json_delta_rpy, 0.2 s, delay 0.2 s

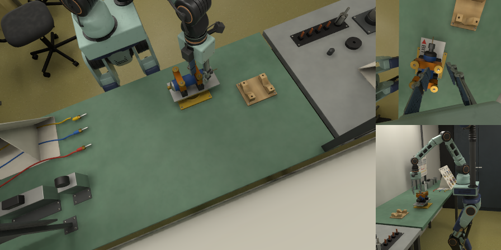R 406 288 148, 0 0 -100, 89 45 0, 50. Base. Camera 829 154 789, -37 4 -93, 36 93 -11

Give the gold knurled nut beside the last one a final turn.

{"arm": {"position": {"x": -0.1, "y": 0.5, "z": 18.5}}}
